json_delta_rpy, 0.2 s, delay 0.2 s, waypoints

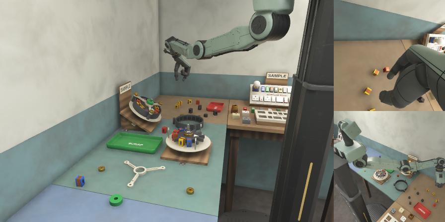R 554 -583 202, 12 11 -99, -74 -65 -17, 19, tips 19 30 149, 20 83 150, 8 52 89, -14 49 79. Base. Camera 204 1029 512, 26 -91 -32, -96 -27 0

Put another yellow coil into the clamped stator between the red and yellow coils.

{"arm": {"position": {"x": 0.0, "y": -0.2, "z": -41.9}, "rotation": {"roll": -0.4, "pitch": -0.1, "yaw": 0.2}, "thumb": {"thumb_x": 0.1, "thumb_y": 0.1, "thumb_z": 0.0}, "index": {"index_x": 0.0, "index_y": 0.1, "index_z": 0.5}, "middle": {"middle_x": -0.4, "middle_y": 0.5, "middle_z": 0.1}, "ring": {"ring_x": 0.0, "ring_y": 0.1, "ring_z": -0.7}}}
